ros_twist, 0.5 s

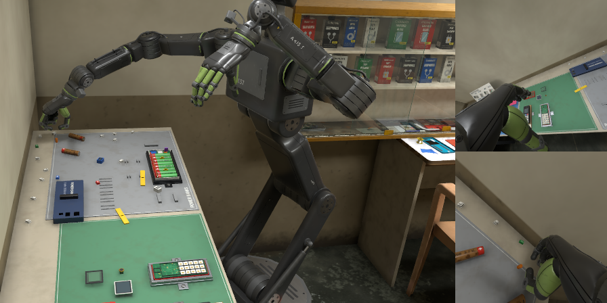R 606 -468 43, 0 -1 -100, 97 -23 0, 8, tips 17 30 106, 18 64 108, 6 43 74, -10 40 66, -21 39 60. L 446 310 412, 0 0 -100, -100 0 0, 96, tips 15 12 123, 21 -106 124, 4 -106 125, -13 -107 122, -28 -104 102. Base. Camera 1136 1319 840, -54 -73 -43, -82 56 7

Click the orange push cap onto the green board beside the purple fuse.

right_twist: {linear: {x: 0.003, y: 0.011, z: -0.039}, angular: {x: 0.00, y: 0.00, z: 0.00}}
right_gripper: {position: 0.008}
right_thumb: {thumb_x: 0.000, thumb_y: 0.000, thumb_z: 0.000}
right_index: {index_x: 0.000, index_y: 0.000, index_z: 0.000}
right_middle: {middle_x: 0.000, middle_y: 0.000, middle_z: 0.000}
right_ring: {ring_x: 0.000, ring_y: 0.000, ring_z: 0.000}
right_little: {little_x: 0.000, little_y: 0.000, little_z: 0.000}
left_twist: {linear: {x: 0.000, y: 0.000, z: 0.000}, angular: {x: 0.00, y: 0.00, z: 0.00}}
left_gripper: {position: 0.096}
left_thumb: {thumb_x: 0.000, thumb_y: 0.000, thumb_z: 0.000}
left_index: {index_x: 0.000, index_y: 0.000, index_z: 0.000}
left_middle: {middle_x: 0.000, middle_y: 0.000, middle_z: 0.000}
left_ring: {ring_x: 0.000, ring_y: 0.000, ring_z: 0.000}
left_little: {little_x: 0.000, little_y: 0.000, little_z: 0.000}
cmd_vel: {linear: {x: 0.000, y: 0.000}, angular: {z: 0.000}}
